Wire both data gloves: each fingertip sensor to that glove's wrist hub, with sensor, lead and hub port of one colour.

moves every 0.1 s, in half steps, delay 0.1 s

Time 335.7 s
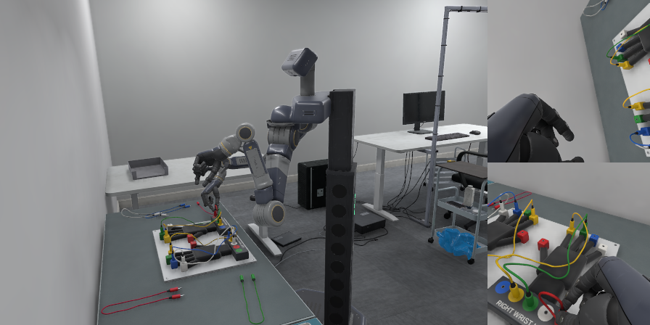C514 R457649633525585455413500451000t516539624i517554625m506544572r490541564l479539557e531617713 L457591552460576449578500438011t515472625i515435625m506456574r490459566l479461560e516621546

R503524503m500500497l500500498
R504526502t501523490m501500497r500500497l500500498
R506526500504498499500m501500497l500500498
R506526500t500517494i503483493m500500497r499500497l500501498
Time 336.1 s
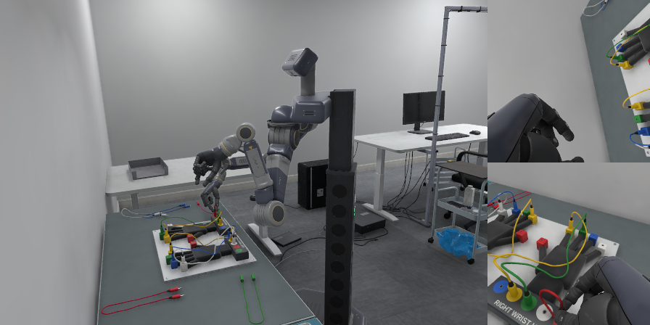C514 R457650634525585454413499451000t517539624i517554625m506544569r491540561l479539555e531616713 L457591552460576449578500438011t515472625i515435625m506456574r490459566l479461560e516621546

Rt499513495i502487495m500500497r499501498
Rt498507498i500492498m500500499l500501500
Ri497493498m500500501r500501501l500500501
R509522498m500500503r500500502l500500502
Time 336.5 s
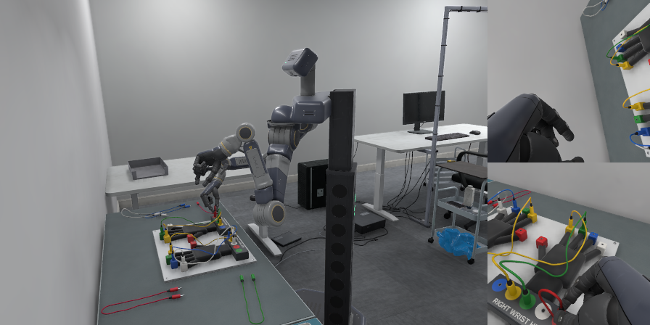C514 R457650634525586455413500451000t518538624i518554626m507544565r490541558l479540553e530616713 L457591552460576449578500438011t515472625i515435625m506456574r490459566l479461560e516621546

hold
hold
R508524500
R510526502i501493497m500500501r500500501l501500501
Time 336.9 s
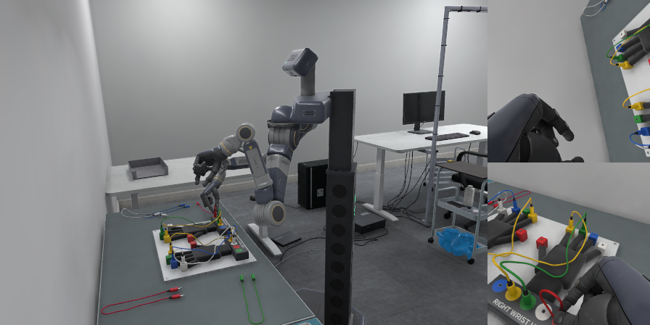C514 R457650634525586455413500451000t518537625i517554626m507544568r490541560l478540555e530616713 L457591552460576449578500438011t515472625i515435625m506456574r490459566l479461560e516621546

hold
hold
hold
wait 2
R510530502m500500501
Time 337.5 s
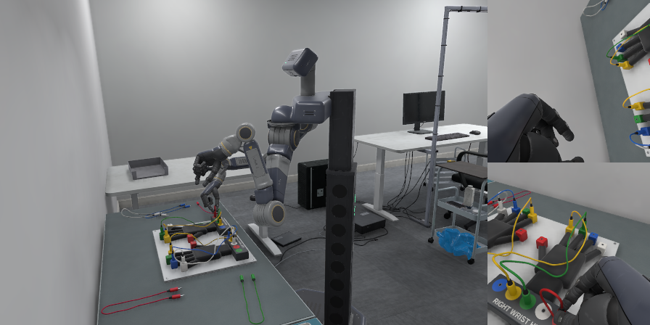C514 R457650634525586455413499451000t518538624i517554625m507544569r490541561l479540555e530616713 L457591552460576449578500438011t515472625i515435625m506456574r490459566l479461560e516621546

R510534502r500500501
Rl500499501
R510530499
hold
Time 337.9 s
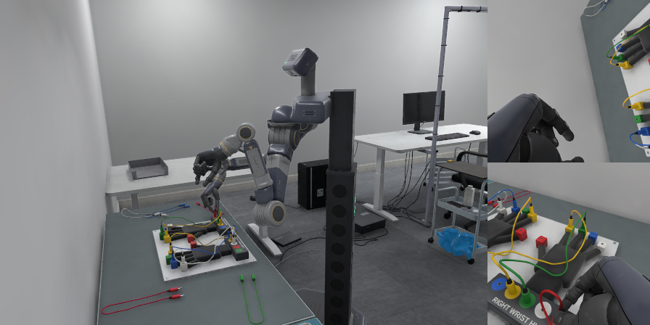C514 R457651634525586455413499451000t519537625i517554625m507544570r490541562l479540556e531616713 L457591552460576449578500438011t515472625i515435625m506456574r490459566l479461560e516621546

hold
hold
R509518498
R509508498503500497500
R506500497501500499500
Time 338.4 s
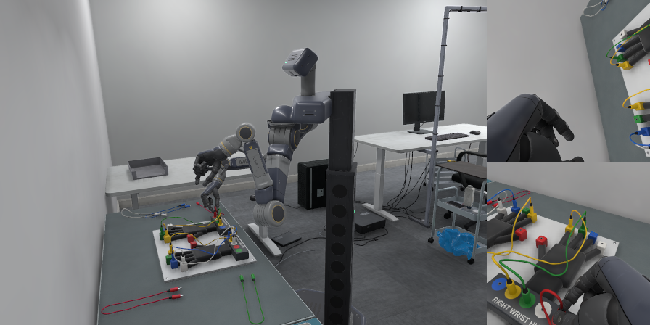C514 R457651634525586455413500451000t519537625i517554625m507544570r490541562l478539556e531616713 L457591552460576449578500438011t515472625i515435625m506456574r490459566l479461560e516621546

R506496497500500500500
R506496497
R504496499t500510497i501491497
Rt501510497i502490497m500500499r500500499
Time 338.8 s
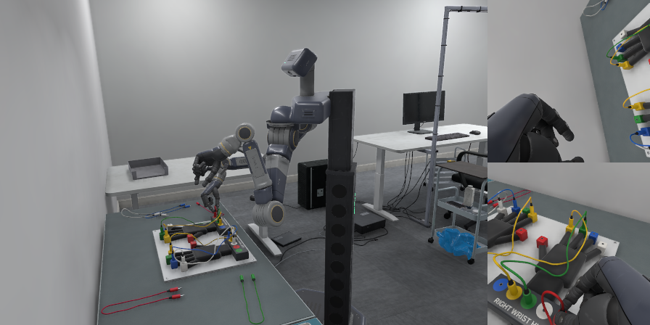C514 R457650634525586455413500451000t516537625i516555625m507544570r490541562l478539556e531617713 L456591552460576449578500438011t515472625i515435625m506456574r490459566l479461560e516621545

Rt500512496i502489496l500501499
hold
Rt500507497i501494497m500500501r500500501l501500500
Rt500498499i500503499m500500502r500500502l501499502
Rt500491500i499510500m500501503l501499503
Rt500491500i499511500m500500502r500500502
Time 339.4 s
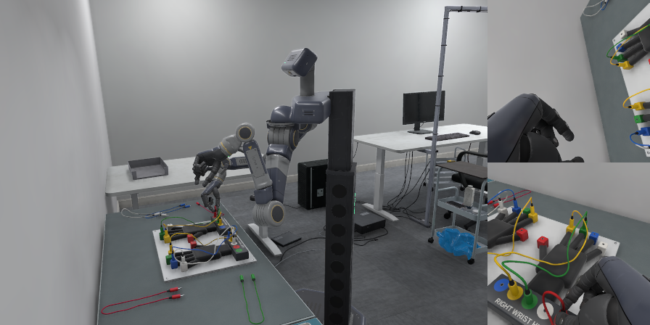C514 R457650634526586455413500451000t515536624i516556625m507544571r490541563l479539557e531617713 L456591552460576449578500438011t515472625i515435625m506456574r490459566l479461560e516621545

Rt500492501m500500502r500500502l500500502
Rt499497500i499503500
Rm500500502r500499501
R503498503r500499501
R500486508
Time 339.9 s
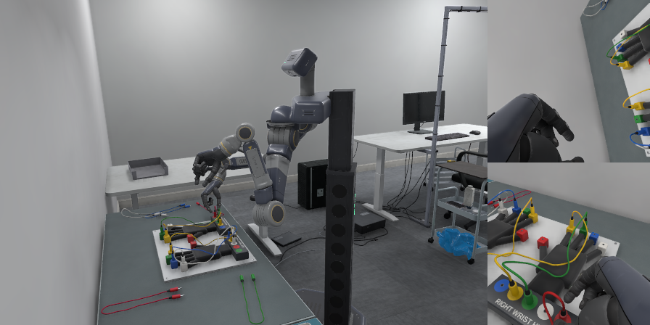C514 R457650634525586455413500451012t515528624i515566625m507544573r490541565l479539559e531617713 L456591552460576449578500438011t515472625i515435625m506456574r490459566l479461560e516621545

R493472517501500501500
R487458528505500503500
R484452539511500506500
R482460546522500513500e481468527
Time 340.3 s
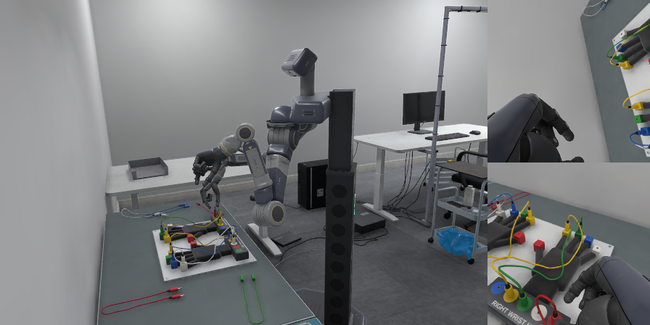C514 R455644637524587457413500451012t515528624i515566625m507544574r490540566l479539559e529614715 L456591552460576449578500438011t515472625i515435625m506456574r490459566l479461560e516621545

R482476549529500517500e483466526
R483488547533500519500e487474522
R485496543533502519500e491478516
R485500543533502519500
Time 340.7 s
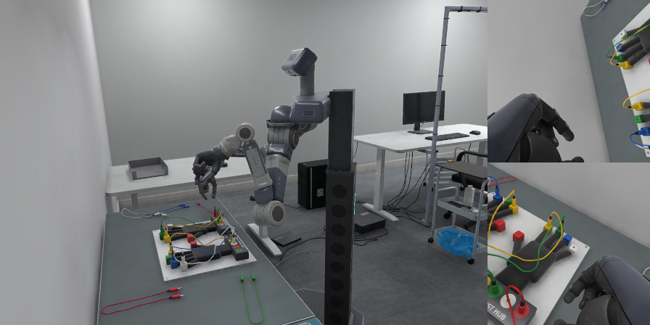C514 R450639648514596475413500451012t515528624i515566625m507544574r490540566l479539559e526608721 L456591552460576449578500438011t515472625i515435625m506456574r490459566l479461560e516621546

R485502543533500519500
R486504545533500519500
R486506545533502519500
R485508543534502517500
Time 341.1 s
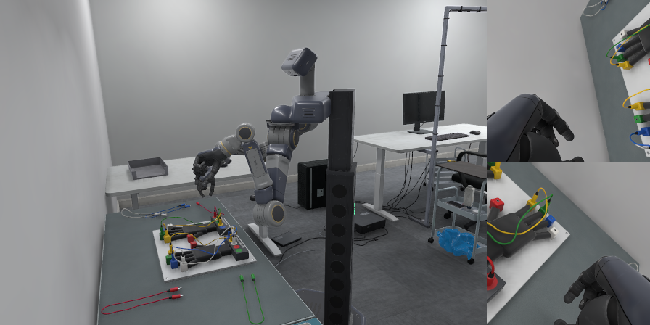C514 R447639657501600497412500452012t515528624i515566625m507544574r490540566l479539559e525605724 L456591552460576449578500438011t515472625i515435625m506456574r490459566l479461560e516621546

R486510542534500517500
R486510542533500519500
R485512543533502519500
R485514543533502519500
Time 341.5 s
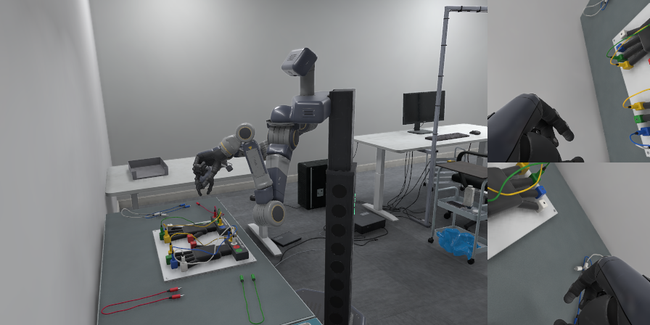C514 R442642669486596526412500453012t515528624i515566625m507544574r490540566l479539559e525603725 L456591552460576449578500438011t515472625i515435625m506456574r490459566l479461560e516621546

R486516545534500517500e500496506
R486520545534500517500e500498506
R485520543533502519500e503504500
R486524542532502517500e504508496
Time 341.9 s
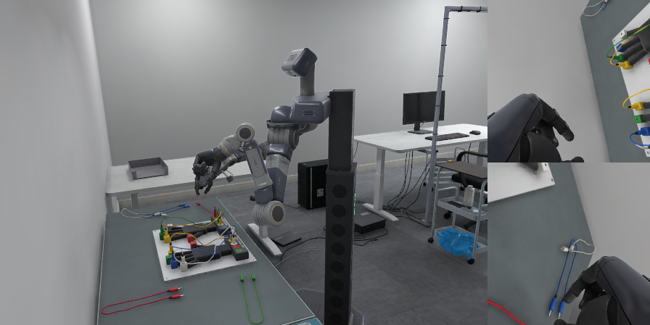C514 R438645680474583549412500453012t515528624i515566625m507544574r490540566l479539559e526603726 L456591552460576449578500438011t515472625i515435625m506456574r490459566l479461560e516621546

R485530543533500516500e503508495
R485538543532500517500e503512492
R485542540527500516500
R490542531518500511500
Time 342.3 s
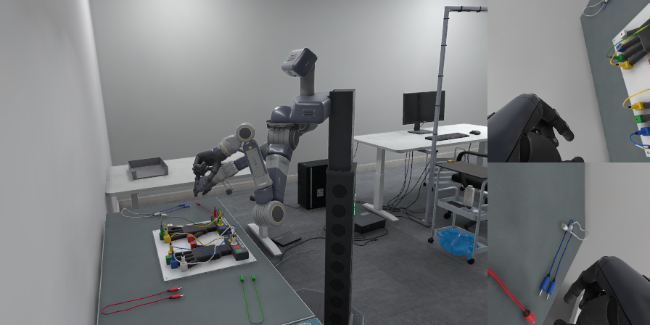C514 R434650689466567566411500454012t515528624i515566625m507544574r490540566l479539559e526605725 L456591552460576449578500438011t515472625i515435625m506456574r490459566l479461560e516621545

R495540521510500505500
R497522511
R501506504
hold
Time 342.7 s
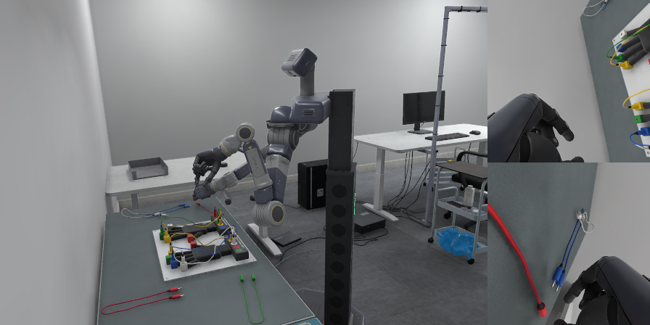C514 R431659695462556574411500454012t515528624i515566625m507544574r490540566l479539559e527608723 L456591552460576449578500438011t515472625i515435625m506456574r490459566l479461560e516621545

hold
R500510506499494501500t500502500i500498500
R496520514498490504500t501507499i501494499m500500499r500500499
R496526517498490504500t500502500i500498500m499500500r500501500
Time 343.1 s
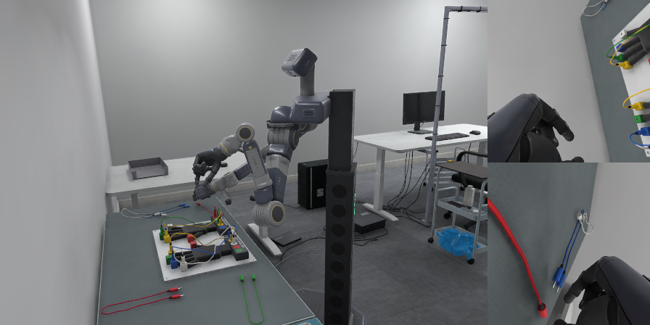C514 R431660696460556573412500452011t515528624i515565625m507544574r490540566l479539559e528608723 L456591551460576449578500438011t515472625i515435625m506456574r490459566l479461560e516621545

R499528514499490501500t501508498i501493498m500500499r500500499l500500499
R501524507499494501500t500498500i500502500m500500501r500500501l500500501
R501518504t500497501i500502501
R501512499l500500501
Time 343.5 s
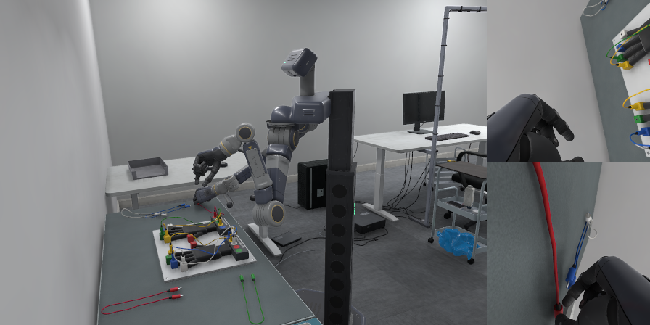C514 R430666698455556570415498447002t516535623i516560624m507544574r490540566l479539559e531609725 L456591552460576449578500438011t515472625i515435625m506456574r490459566l479461560e516621545

R500508500e495496497
R501508501
hold
Rt502498500i500502500
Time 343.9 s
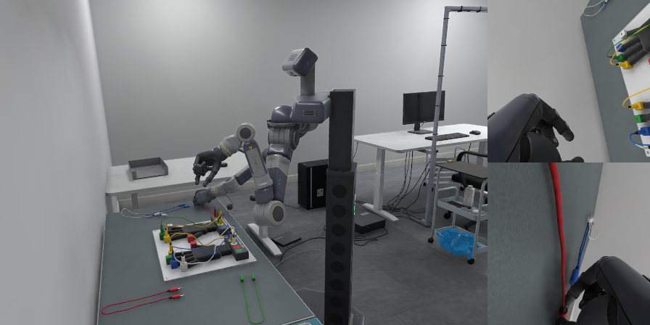C514 R430667698454555570415497447007t514531624i515562625m507544574r490540566l478539560e530609724 L457591551460576449578500438011t515472625i515435625m506456574r490459566l479461560e516621546

hold
Rt502504501i500498501
R504510502t502504501
R505512503t501505500i500497500
Rt502508500i501493500
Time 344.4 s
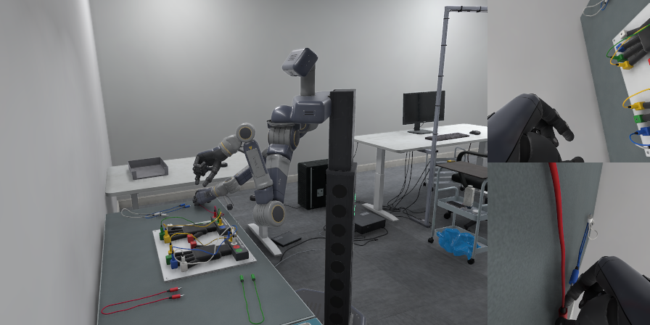C514 R430667698454555570415497447005t513532625i515561626m507544575r490540566l478539560e530609724 L457591551460576449578500438011t515472625i515435625m506456574r490459566l479461560e516621546

Rt502507499
Rt502507499i501492499
hold
Rt502511497i502487496m500500498r500500498l501500498
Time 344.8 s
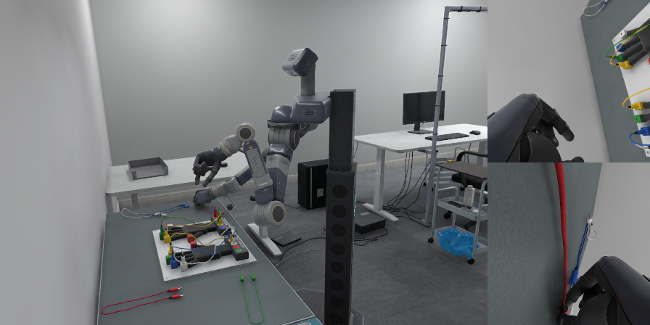C514 R430667698454555569416496446001t514536625i515560627m507544575r490540566l478539560e531610724 L457591551460576449578500438011t515472625i515435625m506456574r490459566l479461560e516621546

Rt503516494i504481493m500500497r500500497l501500497
Rt503518493i504479492m500500497
Rm500500497r500500497l501500497
Rm500500497r500500497
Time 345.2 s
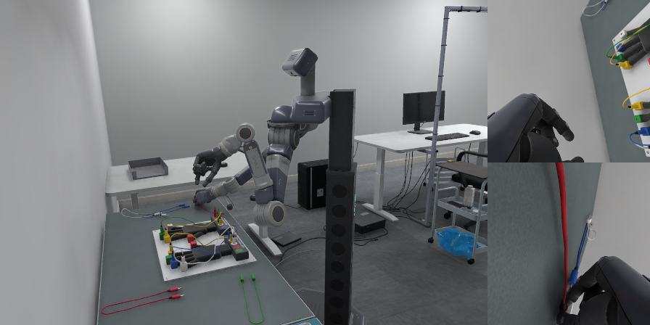C514 R429667698453555569416496446000t514538624i516559627m507544572r490540564l479539557e531609724 L457591551460577449578500438011t515472625i515435625m506456574r490459566l479461560e516621546

R505510503t502516494m500500497r500500497l501500498
R507496499i503479492m500500497r500500497l500500498
R506480489496502496500
R505458469491502492500t502516495m500500497r500500497l500500498
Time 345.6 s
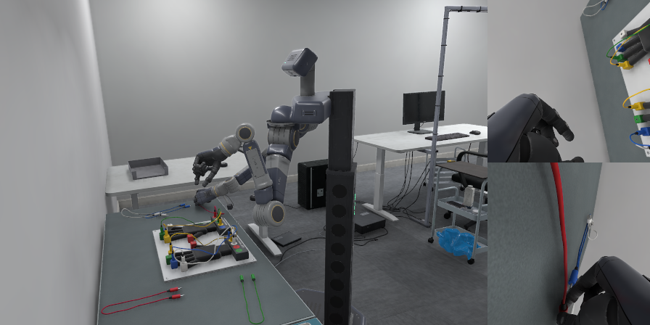C514 R430667697454556569415497447000t514538624i516559627m507544568r491540561l479539555e531609724 L456591552460576449578500438011t515472625i515435625m506456574r490459566l479461560e516621546

R504444451484504488500t502512497i503485495m500500497l500501498
R504446432477506483500t502509498i502488497m500500497r499501498e462476488
R503454419471508483500t502510497i502489497l500501499e457478476
R503460417468508483500r499502500l500501499e458482468
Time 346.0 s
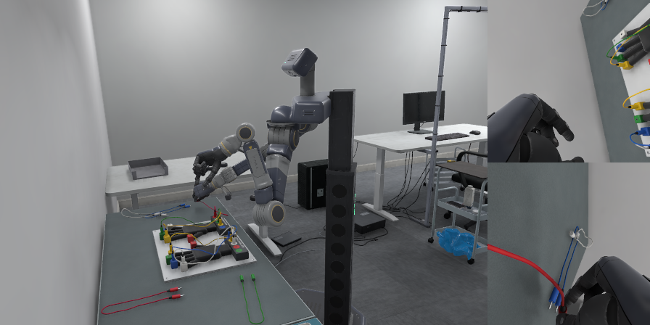C514 R431656685463570561413498450000t514536625i516558627m507544564r490540558l479540552e526606723 L457591552460576449578500438011t515472625i515435625m506456574r490459566l479461560e516621545

R503466417468508483500r500502500l500501500e462484464
R503470417468508483500e464488460
R503472417468510483500e465488458
R505472418467510484500e470490457
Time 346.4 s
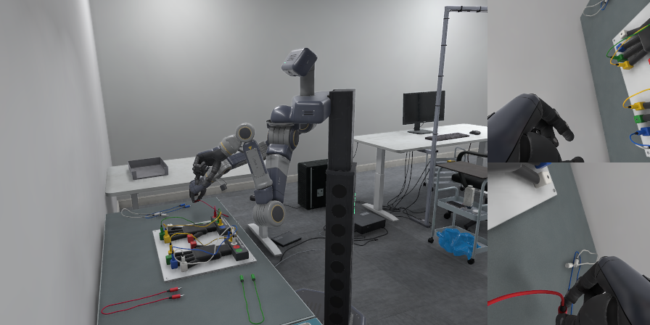C514 R431650667475585547410498456000t514536625i516558627m507544564r490542558l478541552e518602716 L456591552460576449578500438011t515472625i515435625m506456574r490459566l479461560e516621546

R503474417468508485500e474490459
R503476417467508487500e475492458
R506478417467508487500e480494456
R506478417467508487500e483494457
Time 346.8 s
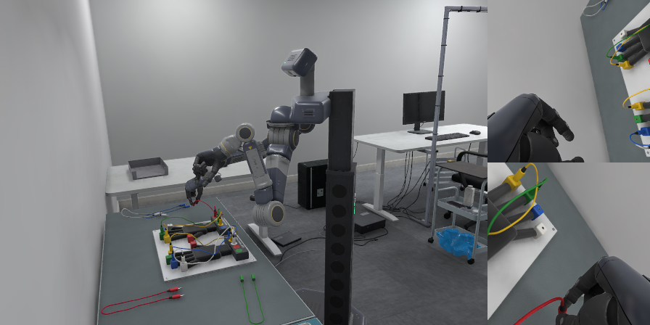C514 R432645645490597522407499463000t514536625i516558627m507544564r490542558l478541552e511600706 L456591552460576449578500438011t515472625i515435625m506456574r490459566l479461560e516621545

R505480418465510488500e485496457
R505482418465510488500e488498457
R506482417465508488500e490498458
R506484417464508489500
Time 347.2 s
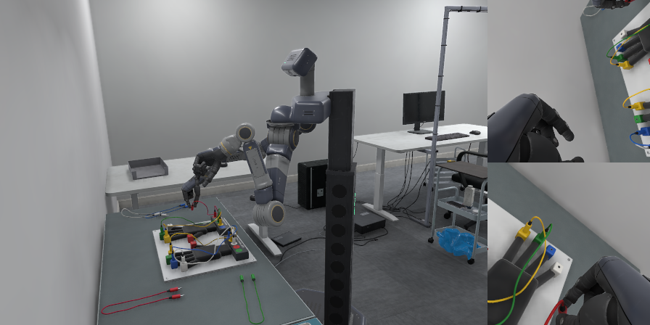C514 R433641625501600496405500470000t514536625i516558627m507544564r490542558l478541552e508599697 L456591551460576449578500438011t515472625i515435625m506456574r490459566l479461560e516621546

R506486420465508491500
R506490422465510491500
R507492424465510491500
R507496427465508494500
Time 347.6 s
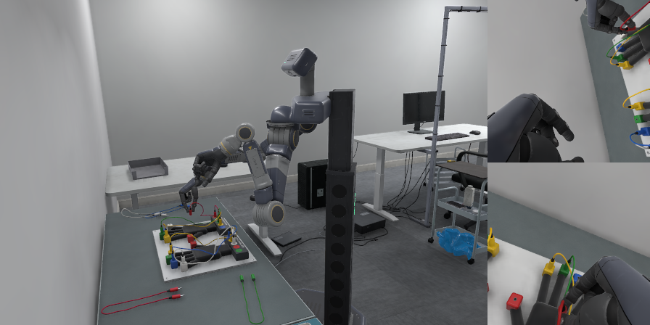C514 R434638606508595470403500477000t514536625i516558627m507544564r490542558l478541552e507600688 L456591552460576449578500438011t515472625i515435625m506456574r490459566l479461560e516621546

R505506431466508495500
R505524442469508495500t502511497
R505540458476506494500
R505544479487504498500t502513496i502487495e509510486
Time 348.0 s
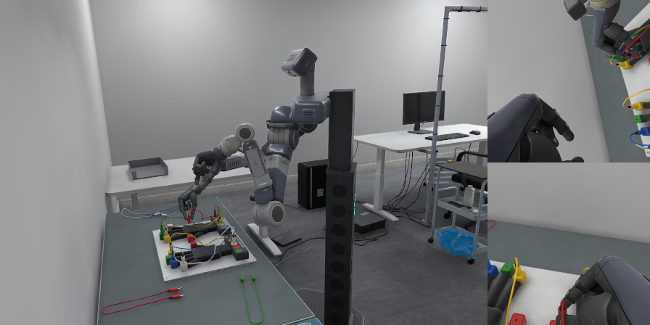C514 R435641591510585448402500482000t514536625i516558627m507544564r490542558l478541552e510604681 L456591551460576449578500438011t515472625i515435625m506456574r490459566l479461560e516621546

R504538496t502512497i502488496r500501499
R503520503
R503504503
hold
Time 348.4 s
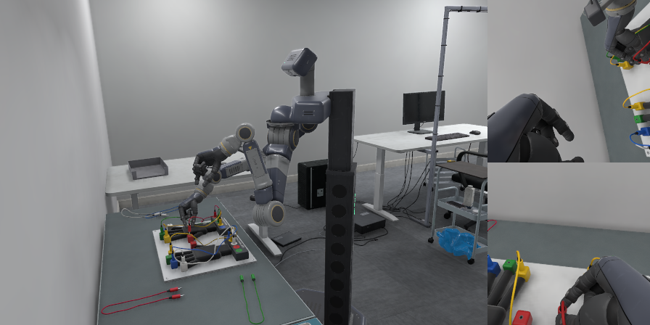C514 R435648589509583445401500483000t514536625i517558627m507544564r490543557l478541552e511605679 L456591552460576449578500438011t515472625i515435625m506456574r490459566l479461560e516621546

hold
R501500501504500499500
R501502504507500496500
R501500504507500496500
R501500501506500497500
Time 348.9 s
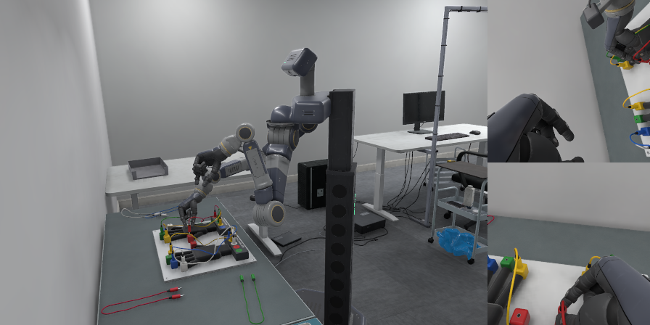C514 R435648590511584447401502483000t514536626i517558627m507544564r490543557l478541552e511605678 L456591551460576449578500438011t515472625i515435625m506456574r490459566l479461560e516621546

hold
hold
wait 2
R504502502t501513496i501487496
R504506502t502515495i502485495
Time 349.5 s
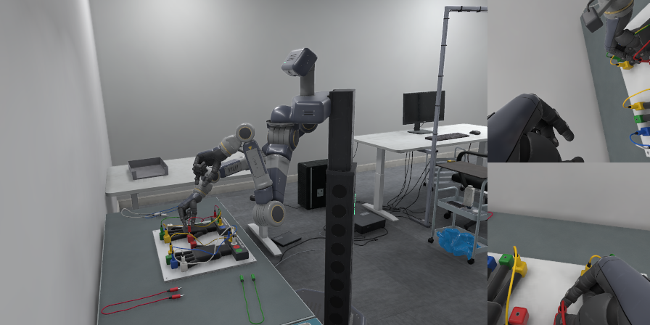C514 R435649590512585449401504483000t514536626i517558627m507544564r490543557l478541552e510603677 L456591552460576449578500438011t515472625i515435625m506456574r490459566l479461560e516621546

R503510503i502484495m500501499l500500499
R503512503t502515495
R504514502503500500500t502515495r500500499l500501499
R505516503t502518494i503482493
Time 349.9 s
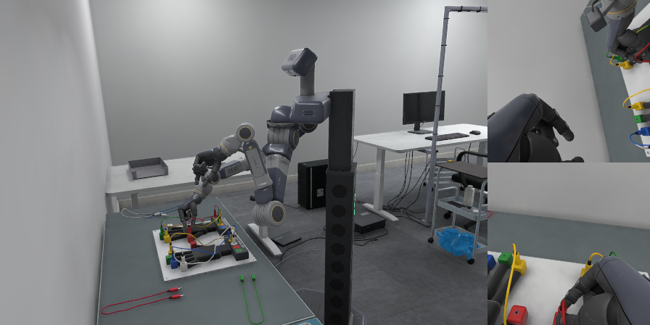C514 R435651590511585449401503484000t514537625i516557627m507545563r490543557l478541551e511604677 L457591552460576449578500438011t515472625i515435625m506456574r490459566l479461560e516621546

R505516503t502521493i503479492
Rt502523492i504477491
R504504502t503525490i505475489
R504498502t503528489i505473488
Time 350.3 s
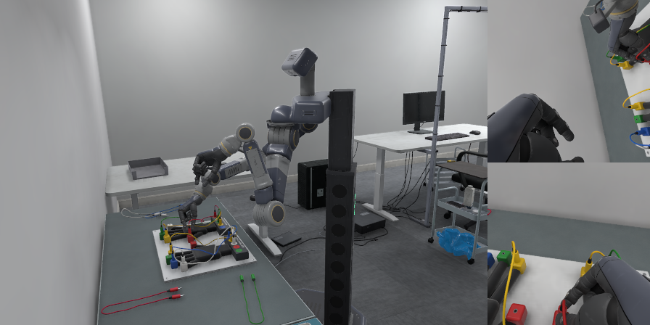C514 R435652590511586450401503484000t515537625i516557627m507545563r490543556l478542551e511604676 L456591552460576449578500438011t515472625i515435625m506456574r490459566l479461560e516621546

R503498500500500500500t503529488i505472487
hold
R504498502t503522492i503478491m500500499
R504498502t502516495i502485495
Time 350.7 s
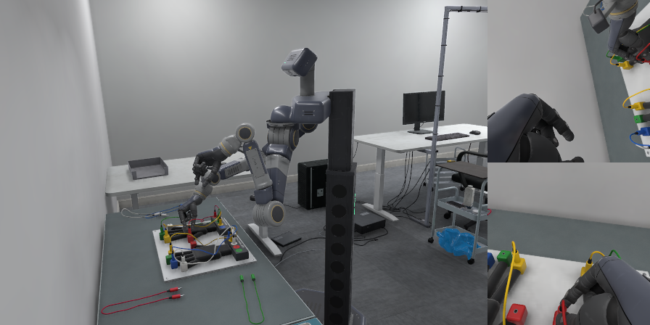C514 R435651590511586450401503484000t514537625i517557627m507545563r490543556l478542551e511604676 L456591552460577449578500438011t515472625i515435625m506456574r490459566l479461560e516621546

hold
hold
Rt503515495
R500500500t502510497i500489496m500499503r500499502l501499502
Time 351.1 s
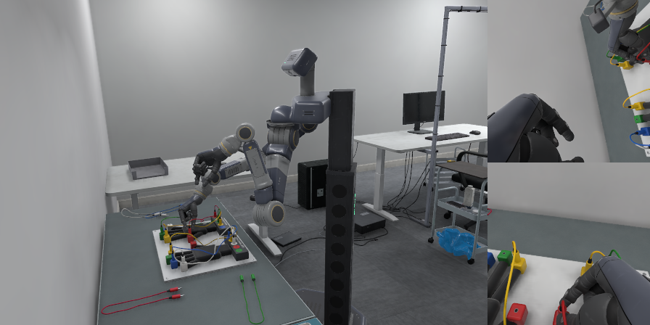C514 R435651590511586450401503484000t514537625i518558627m507545562r490543556l478542551e511604677 L456591552460576449578500438011t515472625i515435625m506456574r490459566l479461560e516621546

Rt502501498i500498498m500499506r500499504l501499503
R503498500t501495499i499504499m500498509r500498505l501498507
R504494499500500503500t501495499i498505499m500500506r500499504
R506486497498500504500i498504499m499500506l500499504
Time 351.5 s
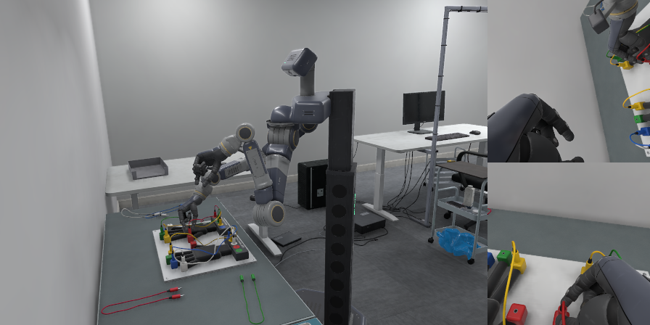C514 R435651590511586450401503484003t514534624i517560626m507543570r490541561l479540556e511604676 L456591551460577449578500438011t515472625i515435625m506456574r490459566l479461560e516621546

R504486499498500504500t501497500m500500502r500500502l500499503
R504488499498500504500m500500502r500500502l500500501
Rt501500500m500500501l500500501
R503500500i500500501r500500502
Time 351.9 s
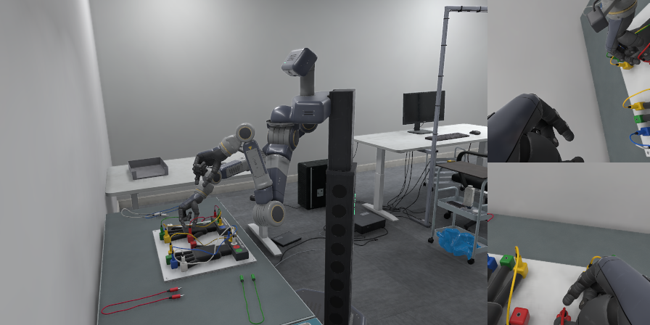C514 R435649589509586449401500483008t515530624i515562625m507544573r490541564l479539559e511605677 L456591552460576449578500438011t515472625i515435625m506456574r490459566l479461560e516621546

hold
Rt500501500i500499500r500500502
Rr500499501
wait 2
R504498504
R507498507
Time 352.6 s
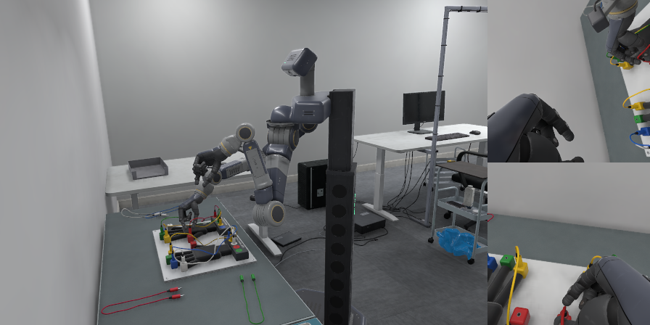C514 R435649589509585449401500484006t515532624i515562625m506544574r490540566l478539559e511605677 L456591552460576449578500438011t515472625i515435625m506456574r490459566l479461560e516621546

hold
hold
hold
R504498499
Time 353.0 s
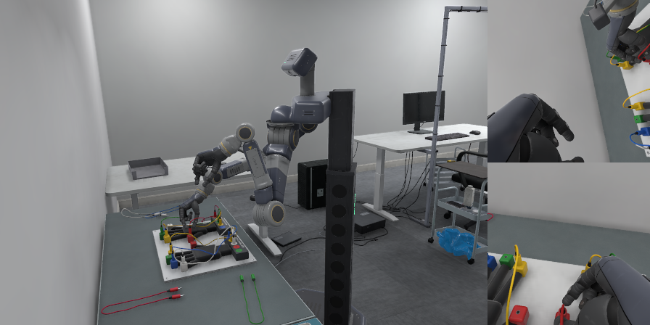C514 R436649590509585449401500484006t515532624i515562625m506544574r490540566l478539559e511605678 L456591552460576449578500438011t515472625i515435625m506456574r490459566l479461560e516621546

hold
hold
R503500500
hold
hold
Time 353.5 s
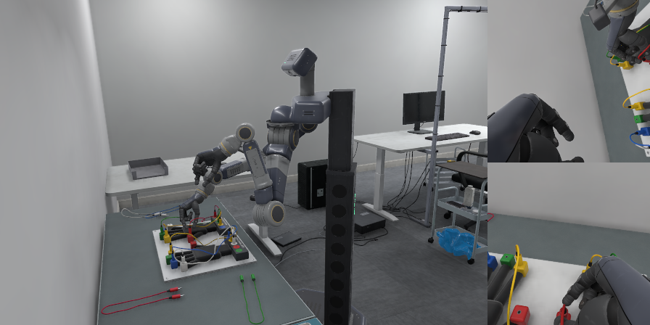C514 R436650589509585449401500484006t515532624i515562625m506544574r490540566l478539559e511605678 L456591552460576449578500438011t515472625i515435625m506456574r490459566l479461560e516621546

R501494501t499503500i500496500
R500492503t500504500i501495500
Rt500504500i501495500
Rt500504500i501495500
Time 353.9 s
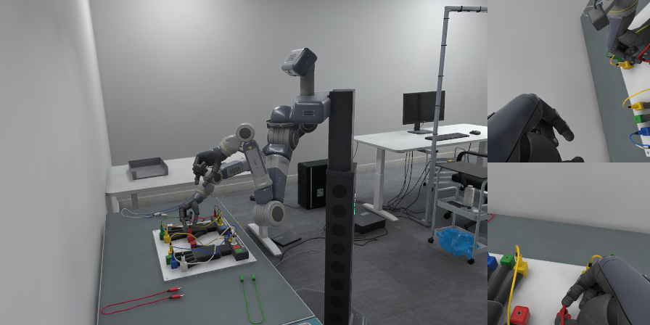C514 R436649589509585449401500484002t515534624i516559626m506544574r490540566l478539559e511605678 L456591552460576449578500438011t515472625i515435625m506456574r490459566l479461560e516621546

Rt500504500i500495500
R503500500t500502500i500497500
R503506500t500509498i501490497m500500499r500500499
R501512501t501518494i503482493m500500497r500500497l500500497
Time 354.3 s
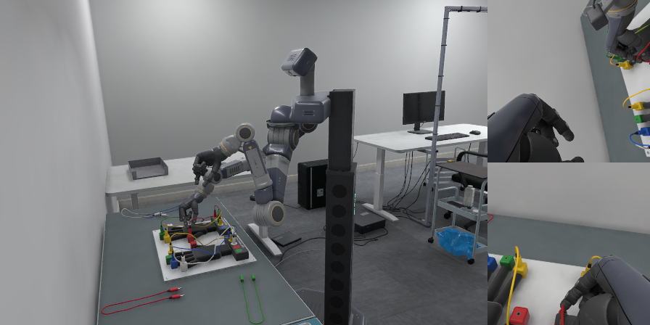C514 R436649589509585449401500484000t515537625i516555626m506544574r490540566l478539559e511605678 L456591552460576449578500438011t515472625i515435625m506456574r490459566l479461560e516621546

R501520501501500499500t503524490i505476489l501500497
R503526503503500497500t502524490m500500497r500500497
R504530504m500500497r500500497l501501498
R507534507506500497500m500500497l501500498
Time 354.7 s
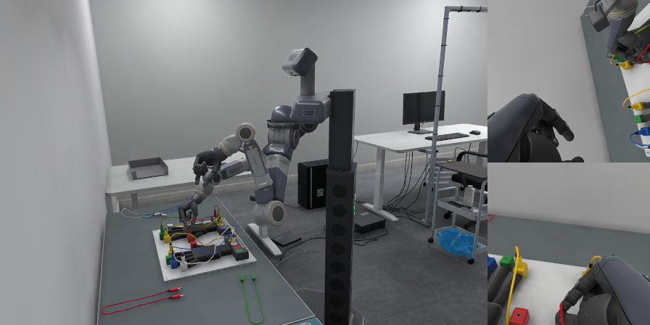C514 R435650589508585448401500483000t516538624i516554626m506544571r490540563l479539557e511605677 L457591552460576449578500438011t515472625i515435625m506456574r490459566l479461560e516621546

R507534507m500500497r500500497l500500498
R508534506t500521491i504478490m500500497r500500497l500500498
R508534506t499516494i503484493m500500497l500500498
Rt499510497i502490497m500501498r499501499l500501499
